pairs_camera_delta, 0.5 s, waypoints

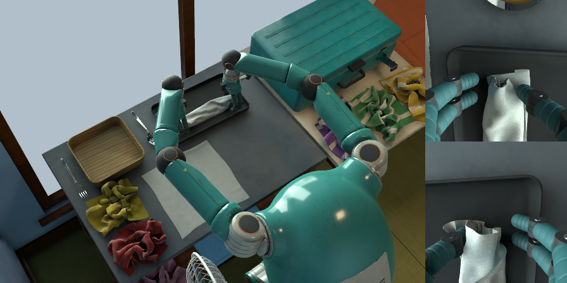R 73 -150 2043, 2 58 81, 52 69 -51, 43, tips 0 -34 145, 12 25 148, -12 25 148. L -129 -53 1975, 2 59 81, -52 -68 51, 42, tips 0 31 146, 12 -27 147, -12 -29 147. Base. Camera 2466, 2 -52 -85

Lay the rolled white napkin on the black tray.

R: position x=+1 y=-4 z=-4 grip=+20 thumb thumb_x=+0 thumb_y=-6 thumb_z=+0 index index_x=+0 index_y=+13 index_z=-1 middle middle_x=+0 middle_y=+14 middle_z=-1 | L: position x=-1 y=-3 z=-6 rotation rx=+0.0 ry=-0.1 rz=+0.0 grip=+21 thumb thumb_x=+0 thumb_y=+9 thumb_z=+0 index index_x=+0 index_y=-12 index_z=+0 middle middle_x=+0 middle_y=-11 middle_z=+0 | base forward=+0 left=+0 turn_left=+0.0
